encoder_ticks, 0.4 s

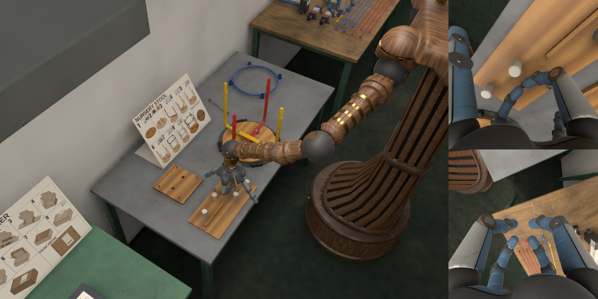R joints 83 87 -83 117 90 -98 98, 540 -485 389, 0 0 -100, 43 -90 0, 40, tips 0 -30 179, 30 0 179, 0 30 179, -29 0 178. L joints 82 82 -123 85 84 -57 -83, 521 672 37, 0 0 -100, 0 100 0, 6, tips 0 13 163, 135 0 167, 0 -13 163, -136 0 166. Torso joints 378. Base. Camera -42 1617 1579, 35 -55 -75, -84 -54 1
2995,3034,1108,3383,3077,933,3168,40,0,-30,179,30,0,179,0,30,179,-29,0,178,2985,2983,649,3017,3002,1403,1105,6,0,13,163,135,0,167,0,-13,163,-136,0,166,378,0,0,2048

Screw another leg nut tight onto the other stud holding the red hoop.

2995,3034,1108,3383,3077,933,3168,40,0,-30,179,30,0,179,0,30,178,-29,0,178,3026,3079,688,3120,3054,1356,1085,0,0,10,161,130,0,171,0,-8,159,-128,0,171,377,0,0,2048
